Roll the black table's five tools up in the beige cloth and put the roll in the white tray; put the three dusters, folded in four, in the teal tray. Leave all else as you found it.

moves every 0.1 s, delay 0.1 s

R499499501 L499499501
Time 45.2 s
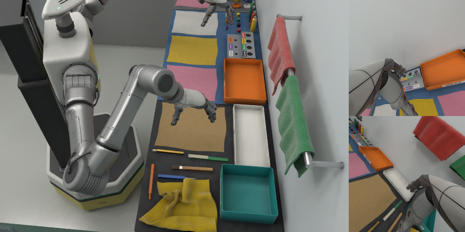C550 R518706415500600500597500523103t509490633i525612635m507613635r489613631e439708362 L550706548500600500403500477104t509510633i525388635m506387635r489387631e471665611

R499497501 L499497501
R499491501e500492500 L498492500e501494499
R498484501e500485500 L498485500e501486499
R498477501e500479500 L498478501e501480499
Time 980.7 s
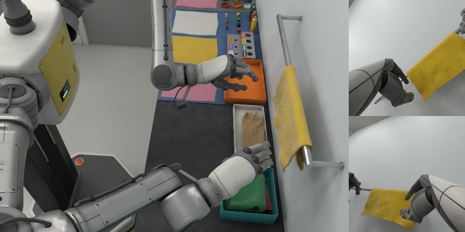C550 R553661353566537565553415495014t515529634i516572635m506546580r489544571e434630287 L555662409585553507447585504014t515471634i516427635m507453580r489457571e487592464

R491499501500500503500i500506500 L492498503501500503500
R487498502500500504500 L489497504501500504500
R483498501500500505500 L486497504500500505500
R481499501500500506500 L486497504500500506500
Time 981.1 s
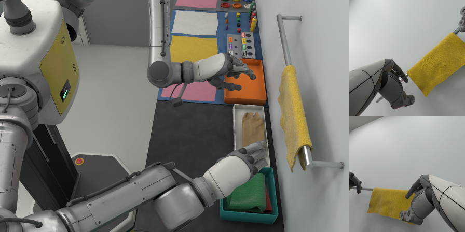C550 R548661353564541566558418494023t514523634i517578635m506547580r489544571e429628286 L551661410582557507443582505024t514477634i516422635m507453580r489457571e486589466

R483500500500500506500 L487497504500500506500
R485499501500499505500 L488497504500500505500
R489499502500499504500 L491498503501500504500
R494499501 L495499502
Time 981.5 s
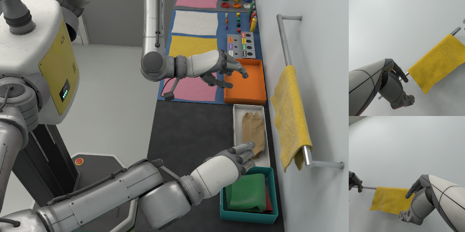C550 R542661353560545566564423494023t514523634i517578635m506547580r489544571e423626285 L546661411578563507437577506024t514477634i516422635m507453580r489457571e484586469

R497499501 L498499502500500501500
R498499501500500500500
R499499502
hold
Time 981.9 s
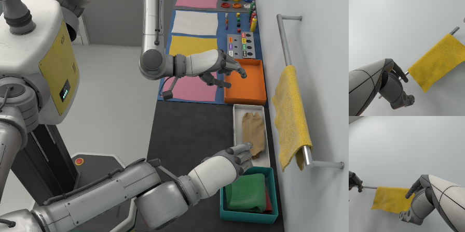C550 R541661352560545566564423494023t514523634i517578635m506547580r489544571e423626285 L546661412577563507436577506024t514477634i516422635m507453580r489457571e484586470

hold
hold
hold
hold
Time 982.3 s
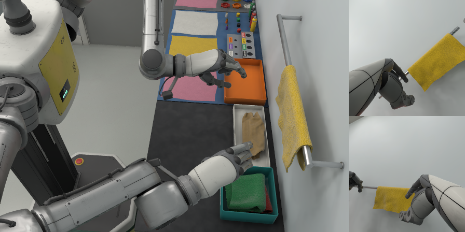C550 R541661352560545566564423494023t514523634i517578635m506547580r489544571e423626285 L546661412577563507436577506024t514477634i516422635m507453580r489457571e484586470

hold
hold
hold
hold
